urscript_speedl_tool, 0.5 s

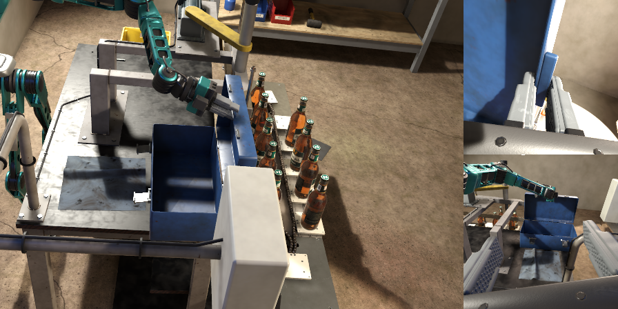R -753 650 1177, 99 7 13, 15 -26 -95, 94. L 123 838 1194, 95 30 -12, 30 -95 3, 17. Camera 1177, 9 64 76, 99 -14 0

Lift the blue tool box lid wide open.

speedl(in_tool([0.000, 0.000, 0.000, 0.00, 0.00, 0.00]), a=5) # right
rq_move(0) # right
speedl(in_tool([0.006, 0.006, 0.020, 0.05, 0.01, -0.02]), a=5) # left
rq_move(158) # left
